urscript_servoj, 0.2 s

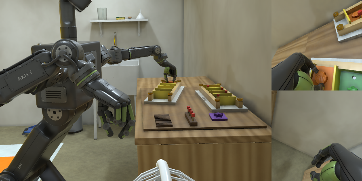R joints 142 104 -116 117 84 -80 10, 370 -454 187, 0 0 -100, 100 9 0, 14, tips 15 32 124, 24 61 126, 7 62 125, -10 40 66, -21 39 60. L joints 126 101 -117 54 84 -57 -6, 287 811 83, -1 -2 -100, -76 -65 2, 15, tips 15 -26 124, 16 -67 125, 6 -45 63, -10 -43 56, -22 -42 51. Torso joints 404. Base. Camera 624 -1144 445, -27 94 -21, 96 27 -3
servoj([2.4698, 1.8179, -2.0287, 2.0409, 1.4690, -1.3968, 0.1727]) # right
rq_move(218) # right
set_thumb([0.015, 0.032, 0.124]) # right
set_index([0.024, 0.061, 0.126]) # right
set_middle([0.007, 0.062, 0.125]) # right
set_ring([-0.010, 0.040, 0.066]) # right
set_little([-0.021, 0.039, 0.060]) # right
servoj([2.1934, 1.7619, -2.0392, 0.9412, 1.4665, -1.0026, -0.1124]) # left
rq_move(216) # left
set_thumb([0.015, -0.026, 0.124]) # left
set_index([0.016, -0.067, 0.125]) # left
set_middle([0.006, -0.045, 0.063]) # left
set_ring([-0.010, -0.043, 0.056]) # left
set_little([-0.022, -0.042, 0.051]) # left
set_torso([0.404])
set_base([0.000, 0.000, 0.0000])

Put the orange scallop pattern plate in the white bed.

set_index([0.024, 0.062, 0.126]) # right
servoj([2.1908, 1.7629, -2.0463, 0.9424, 1.4709, -0.9943, -0.1112]) # left
rq_move(255) # left
set_thumb([0.016, -0.037, 0.122]) # left
set_index([0.016, -0.057, 0.122]) # left
set_ring([-0.011, -0.043, 0.056]) # left
set_base([0.000, 0.000, -0.0001])
